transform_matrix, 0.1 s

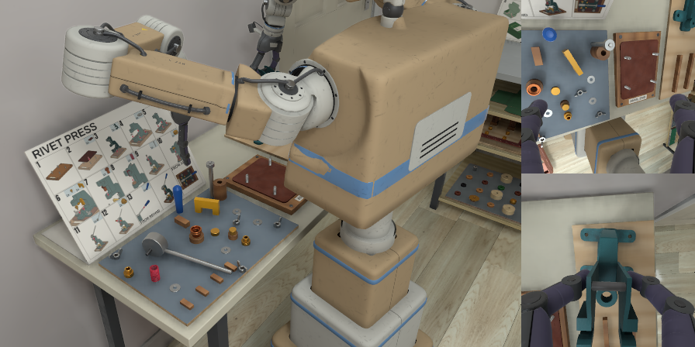R 582 -209 214, 26 2 -97, 7 -100 0, 31, tips 0 -24 145, 0 24 146. L 357 189 246, 7 -42 -91, 15 -89 42, 126, tips 0 74 146, 0 -74 147. Base. Camera -500 814 853, 60 -57 -56, -68 -73 0
right matrix: 0.965 0.066 0.255 0.582 0.063 -0.998 0.018 -0.209 0.256 -0.002 -0.967 0.214; gripper: 0.031; thumb: 0.000 -0.024 0.145; index: 0.000 0.024 0.146
left matrix: 0.986 0.149 0.072 0.357 0.165 -0.894 -0.417 0.189 0.003 0.423 -0.906 0.246; gripper: 0.126; thumb: 0.000 0.074 0.146; index: 0.000 -0.074 0.147
base: 0.000 0.000 0.000

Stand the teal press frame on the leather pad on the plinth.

right matrix: 0.964 0.066 0.256 0.582 0.063 -0.998 0.019 -0.209 0.256 -0.003 -0.967 0.217; gripper: 0.016; thumb: 0.000 0.008 0.130; index: 0.000 -0.022 0.119
left matrix: 0.986 0.148 0.072 0.356 0.165 -0.893 -0.418 0.189 0.003 0.424 -0.906 0.246; thumb: 0.000 0.075 0.146; index: 0.000 -0.073 0.147
